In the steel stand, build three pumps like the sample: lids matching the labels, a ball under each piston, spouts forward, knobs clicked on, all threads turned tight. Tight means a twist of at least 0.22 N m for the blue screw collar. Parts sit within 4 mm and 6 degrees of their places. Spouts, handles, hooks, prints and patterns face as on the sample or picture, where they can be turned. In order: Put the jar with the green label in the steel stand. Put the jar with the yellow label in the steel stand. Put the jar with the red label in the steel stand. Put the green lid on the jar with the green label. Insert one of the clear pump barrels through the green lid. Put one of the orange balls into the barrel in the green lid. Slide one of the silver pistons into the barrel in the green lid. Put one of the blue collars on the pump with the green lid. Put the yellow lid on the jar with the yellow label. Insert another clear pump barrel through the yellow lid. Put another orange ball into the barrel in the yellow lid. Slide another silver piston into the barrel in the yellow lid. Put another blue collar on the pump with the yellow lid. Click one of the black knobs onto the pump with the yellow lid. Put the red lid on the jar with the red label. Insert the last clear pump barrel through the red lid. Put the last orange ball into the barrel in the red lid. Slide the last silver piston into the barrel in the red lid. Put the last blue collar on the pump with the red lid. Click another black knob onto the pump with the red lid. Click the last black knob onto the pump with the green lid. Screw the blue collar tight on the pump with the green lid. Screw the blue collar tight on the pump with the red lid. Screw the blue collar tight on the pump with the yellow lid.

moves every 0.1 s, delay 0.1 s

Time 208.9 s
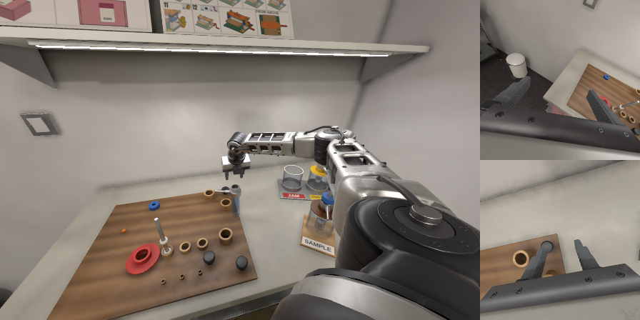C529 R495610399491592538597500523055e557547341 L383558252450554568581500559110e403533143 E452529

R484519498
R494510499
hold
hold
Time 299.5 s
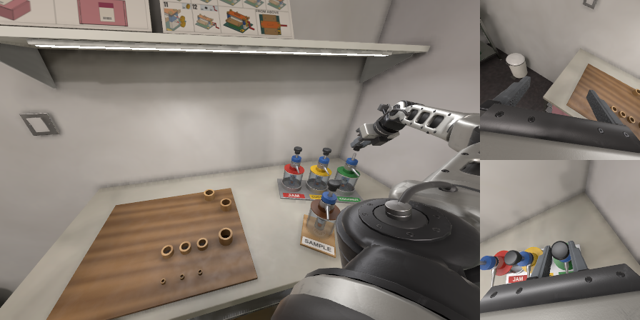C529 R626574406501577564600500498033e603531302 L383557252450554568581500559110e403534143 E452529

R500500500500500500500
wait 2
R499503500
R499507500
R499508500
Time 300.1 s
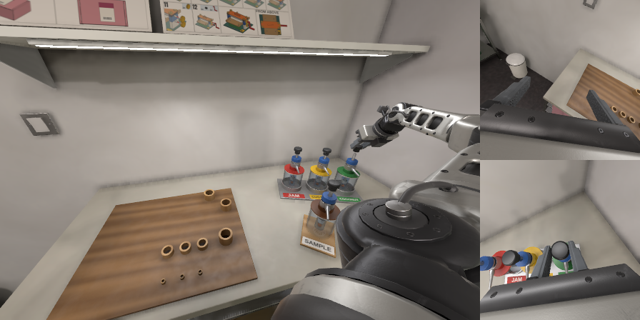C529 R626575406502577564600500497033e603531302 L383557252450554568581500559110e403534143 E452529

R500508500
R500509500
R500511500
R500512501
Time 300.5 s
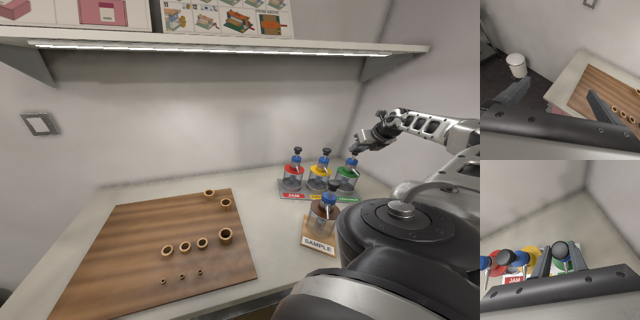C529 R626579406502577564600500497033e603532302 L383557252450554568581500559110e403534143 E452529

R500514502
R500519502
R500524503
R499525503
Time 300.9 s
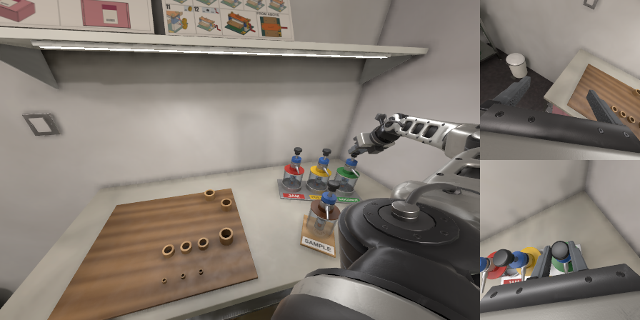C528 R627581407503574567600500496033e604533303 L383558252451554568581499559110e404534144 E452529

R499524502
hold
hold
R499515502496499500500
R499509501497500500500
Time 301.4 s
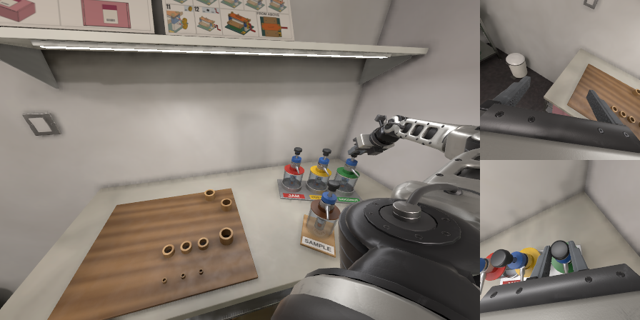C528 R627582408503573568600500496033e604534303 L383558252451554568581499559110e404534144 E452529

R500505501499500500500
R500500500500500500500
R500496500
R500493501
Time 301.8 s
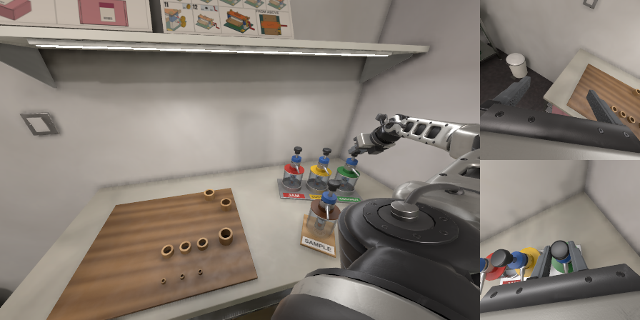C528 R627581406503573568600500496033e604532301 L383557252450554568581500559110e403534143 E452529

hold
hold
hold
hold
hold
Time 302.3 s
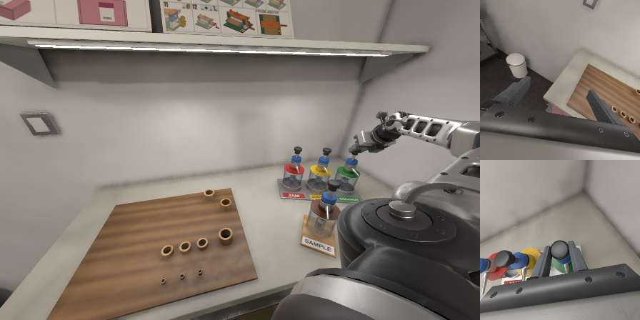C529 R626580406503574568600500496033e604532301 L383557252450554568581500559110e403534143 E452529

R501502498
R502505498
R501507498
R500506499
hold
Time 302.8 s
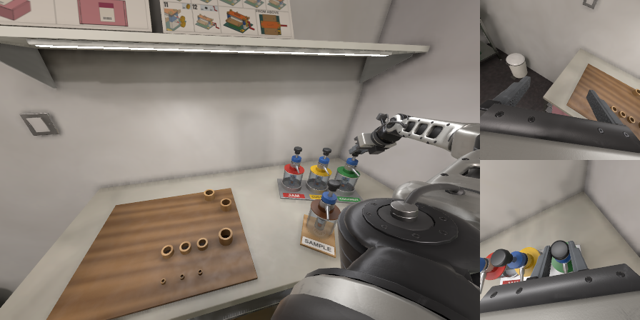C529 R627581406503573568600500496033e604532300 L383557252450554568581500559110e403534143 E452529

R500501500
hold
hold
hold
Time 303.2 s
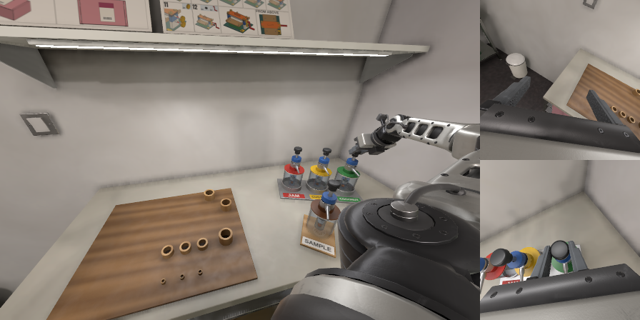C529 R627581406503573568600500496033e604532300 L383557252450554568581500559110e403534143 E452529

R500501500500500500518
hold
hold
hold
hold
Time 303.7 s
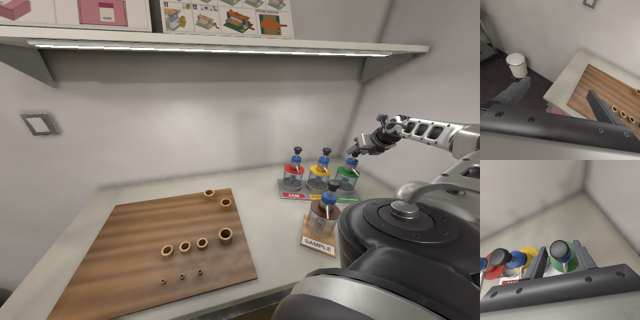C529 R627582406503573568600500496051e604532300 L383557252450554568581500559110e403534143 E452529

hold
R500489500
R499479500
R490478497499499500500e501493494
R479481494499497500500e502489489
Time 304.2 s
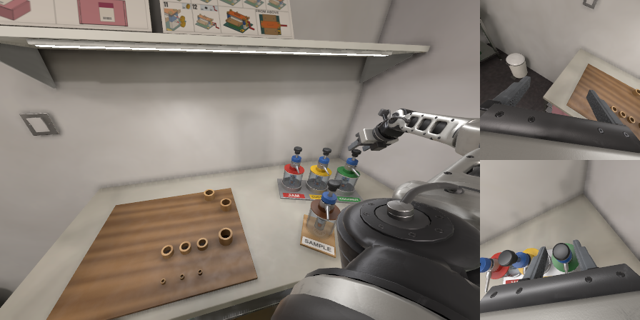C529 R626576406503573568600500496051e604531300 L383557252450554568581500559110e403534143 E452529

R465482489499494500500e503484483
R454482485499493500500e503481481
R448483484499493500500
R447485484499492500500
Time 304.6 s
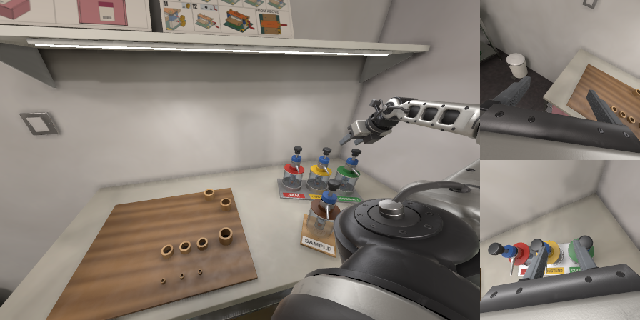C529 R610568400497574567600500504051e605524293 L383557252450554568581500559110e403534143 E452529

R446486484498492500500
R447485484498492500500
R447485484499492500500
R446486484499492500500
